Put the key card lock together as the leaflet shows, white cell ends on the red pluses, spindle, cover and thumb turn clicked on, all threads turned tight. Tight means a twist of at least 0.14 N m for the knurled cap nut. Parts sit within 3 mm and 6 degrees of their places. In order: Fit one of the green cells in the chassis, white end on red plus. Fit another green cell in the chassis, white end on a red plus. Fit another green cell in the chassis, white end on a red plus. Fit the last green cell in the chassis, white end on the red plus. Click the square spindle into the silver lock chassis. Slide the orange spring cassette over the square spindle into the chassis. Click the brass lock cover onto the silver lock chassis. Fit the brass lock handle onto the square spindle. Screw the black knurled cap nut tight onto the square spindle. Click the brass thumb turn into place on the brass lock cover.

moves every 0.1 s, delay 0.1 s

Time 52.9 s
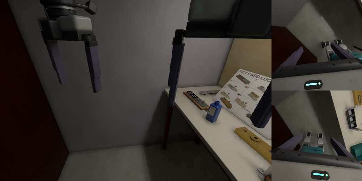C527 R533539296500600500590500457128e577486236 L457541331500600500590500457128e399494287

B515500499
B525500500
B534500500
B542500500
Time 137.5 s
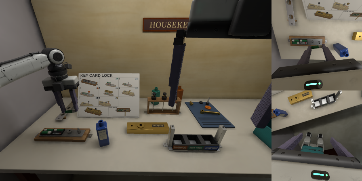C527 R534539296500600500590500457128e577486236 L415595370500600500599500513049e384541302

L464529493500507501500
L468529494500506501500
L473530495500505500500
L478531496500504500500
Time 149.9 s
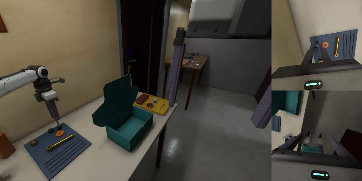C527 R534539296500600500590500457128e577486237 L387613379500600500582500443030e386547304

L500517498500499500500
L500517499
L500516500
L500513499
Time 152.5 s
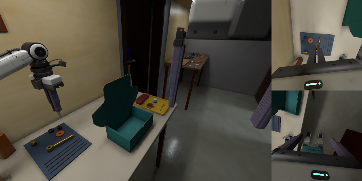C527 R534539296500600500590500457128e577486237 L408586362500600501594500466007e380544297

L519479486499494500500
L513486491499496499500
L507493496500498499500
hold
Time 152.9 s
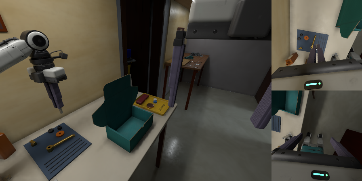C527 R534539296500600500590500457128e577486237 L415578357500600500596500473007e381542298

hold
hold
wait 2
B497500505
B493500514
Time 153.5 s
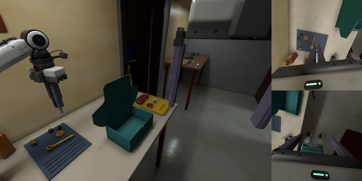C527 R534539296500600500590500457128e577486237 L415578357500600500596500473007e381542298

B488500524
L498499499 B484500533
B480499541
R499500500 L499500499 B476499549
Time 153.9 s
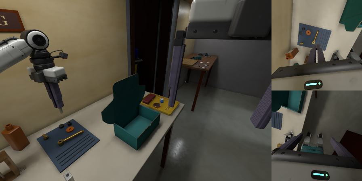C527 R534539296500600500590500457128e577486236 L415578357500600500596500473007e381542298

L499500499 B472498557
B469498564
B466498569
L500499499 B464498574
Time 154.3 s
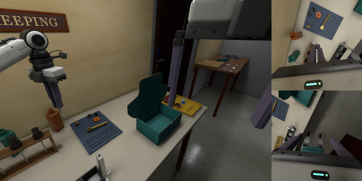C527 R534539296500600500590500457128e577486237 L415578357500600500596500473007e380542298

B463497577
B462497579
R500500500 B461497580
B461497579
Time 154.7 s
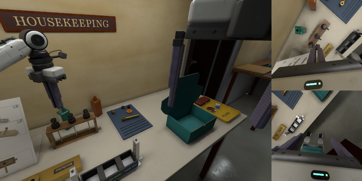C527 R534539296500600500590500457128e577486237 L415578357500600500596500473007e380542297

B462497578
B463498576
B465498572
B468498566
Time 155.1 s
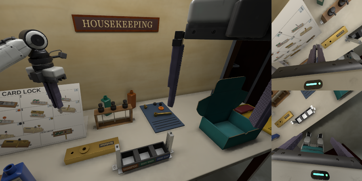C527 R533539296500600500590500457128e577486237 L415578357500600500596500473007e380542298

B471498560
B474498554
R501500500 B477499547
L501500501 B481500538
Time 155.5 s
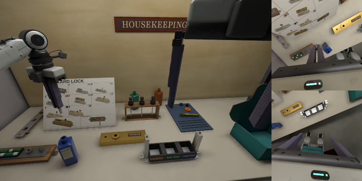C527 R533539296500600500590500457128e577486237 L415578357500600500596500473007e380542298

R501500500 B486500529
B491500519
L502500501 B496500510
hold
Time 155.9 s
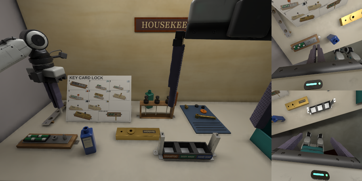C527 R534539296500600500590500457128e578486237 L415578357500600500596500473007e381542298

hold
R501500500
hold
hold
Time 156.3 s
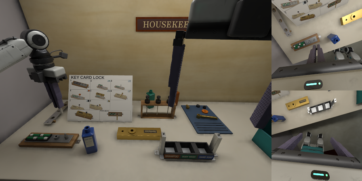C527 R534539296500600500590500457128e577486237 L415578357500600500596500473007e381542298

hold
L500490500e501492499
L499482500e502482499
L491497501500497500500
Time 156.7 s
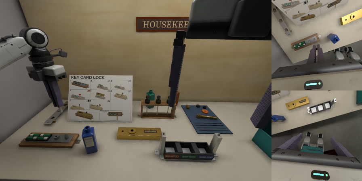C527 R534539296500600500590500457128e578486236 L415575357500600500596500473007e381541298

L481522501500493500500
L475540501500491500500
L476545502500491500500
L477546502500492500500
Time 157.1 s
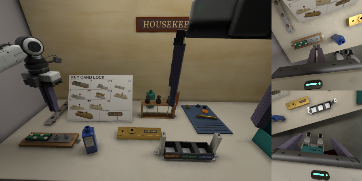C527 R534539296500600500590500457128e578486236 L407585357500600500599500483007e378542294

L477546501500492500500
L480544501501493500500
L485541501501494500500
L491532501
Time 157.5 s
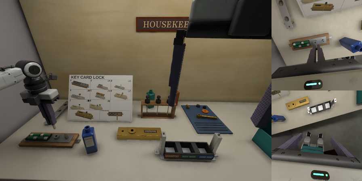C527 R534539296500600500590500457128e578486237 L398605358500600500600500494007e374547288

L495523500
L498512500500499500500
hold
L501499500500500500500
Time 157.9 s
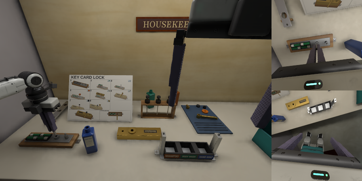C527 R534539296500600500590500457128e578486237 L396614358500600500600500497007e373549287

L501499500
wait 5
L500500501
L501500501
hold
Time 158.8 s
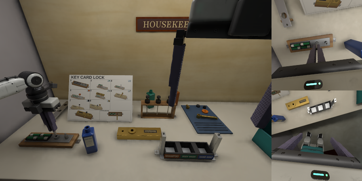C527 R534539296500600500590500457128e577486237 L396614358500600500600500497007e373549287

hold
hold
L500504499
L500509498
L500511498
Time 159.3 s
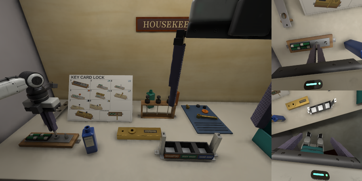C527 R534539296500600500590500457128e577486237 L396614358500600500600500497007e373549287

L500511499
L500511500
L500511500
L500511500
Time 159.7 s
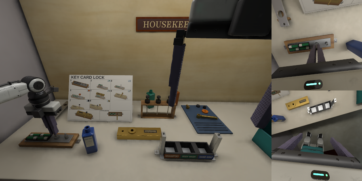C527 R534539296500600500590500457128e577486237 L396619358500600500600500497007e373549286

L500514500
L500515499
hold
hold
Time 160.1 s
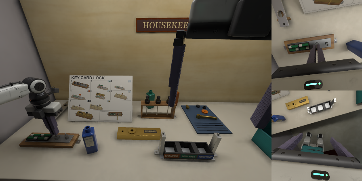C527 R534539296500600500590500457128e577486237 L396620359500600501600500497007e373549288

hold
L500510499
L500505499
L500501499
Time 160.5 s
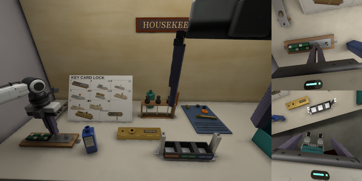C527 R534539296500600500590500457128e577486237 L396619358500600501600500497007e373549287

L501498500
L501497500
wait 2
L501498500
L501499500500500500513
hold
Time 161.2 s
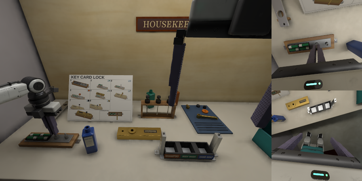C527 R534539296500600500590500457128e577486236 L396619358500600500600500497007e373549286

hold
hold
L500500499
hold
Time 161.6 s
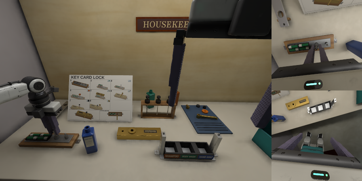C527 R534539296500600500590500457128e577486237 L396619358500600501600500497020e373549286

L499500499
L499490500
L501478500500500500536
L505467501
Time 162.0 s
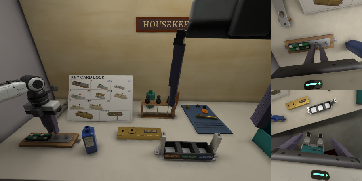C527 R534539296500600500590500457128e577486237 L396616358500600500600500497020e373549286

L511460503
L519456504
L524456505499499500500
L527459506e514483519
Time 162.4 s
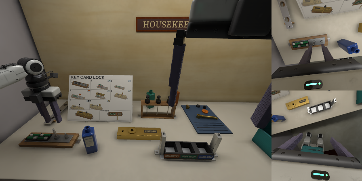C527 R534539296500600500590500457128e577486237 L402598359500600501600500497053e375547289

L526463506499499500500e514481518
L520472505500499500500
L514482503500499500500
L507491502
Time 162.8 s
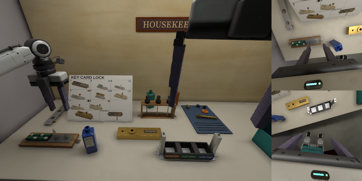C527 R534539296500600500590500457128e577486237 L412584361500600500600500499056e380540297

hold
hold
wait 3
B503500495
B507500485
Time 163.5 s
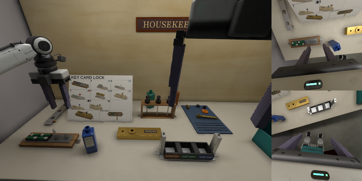C527 R534539296500600500590500457128e577486237 L413583362500600500600500499056e381539298

B512500475
L502500501 B516499465
L502500501 B520499456
R502500500 B524499447
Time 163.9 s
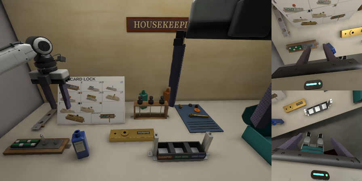C527 R534539296500600500590500457128e578486237 L414583362500600500600500499056e381539298

B528499440
L501501501 B531498434
B533498428
B534497424
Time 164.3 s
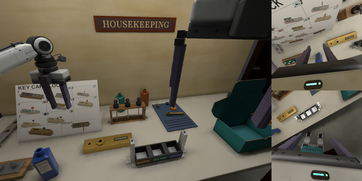C527 R534539296500600500590500457128e578486236 L414583362500600500600500499056e382539298

L501499500 B536497422
B536497421
B536498421
R500500499 B535498423
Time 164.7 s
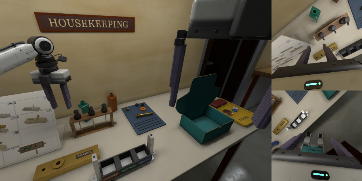C527 R534539296500600500590500457128e578486236 L414583362500600500600500499056e382539299

B534498426
B532497430
B530498436
B526499443
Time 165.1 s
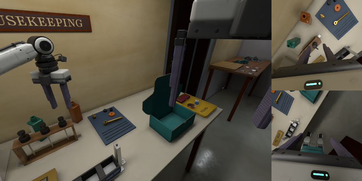C527 R534539296500600500590500457128e578486236 L414583362500600500600500499056e382539299

L499500499 B523499450
B519499458
L499500499 B514499468
R499500500 B510500479
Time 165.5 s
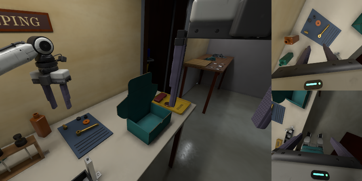C527 R534539296500600500590500457128e578486236 L414583362500600500600500499056e381539298

L498499499 B505500489
L498500499
hold
hold
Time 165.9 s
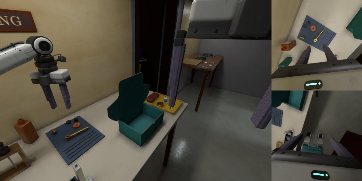C527 R534539296500600500590500457128e578486236 L413583362500600500600500499056e381539298

hold
hold
L499509505500498500500
L499518512500496500500
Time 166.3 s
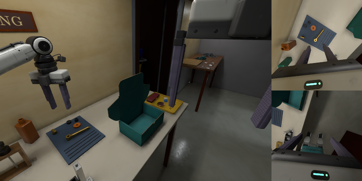C527 R534539296500600500590500457128e578486236 L413583362500600500600500499056e381539298

L498529519500494500500
L498537524500492500500
L497540526500491500500
L498540527501491500500
